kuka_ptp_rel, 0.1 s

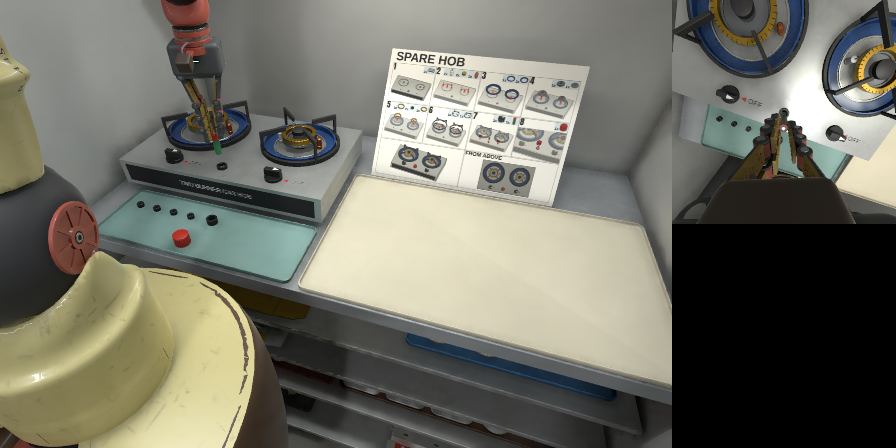R joints -13 12 33 91 1 44 -4, 572 131 981, -1 1 -100, 30 -95 -1, 11. Torso joints 251. Base. Camera -120 -295 1381, 73 17 -66, 22 -98 -1

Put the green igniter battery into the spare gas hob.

PTP_REL {A1 0.01, A2 0.46, A3 0.39, A4 -0.05, A5 0.01, A6 -0.81, A7 -0.02}
GRIP(2.0)
